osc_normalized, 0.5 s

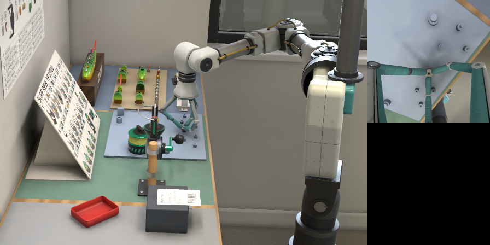R 500 -349 0, 0 0 -100, -96 -29 0, 13, tips 0 -12 165, 12 7 166, -11 6 166. Camera 12 1514 951, 23 -88 -43, -96 -28 5

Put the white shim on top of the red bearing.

[0.000, 0.011, 0.157, 0.000, 0.000, 0.000, 1.00, 0.000, 0.000, 0.000, 0.000, 0.000, 0.000, 0.000, 0.000, 0.000]
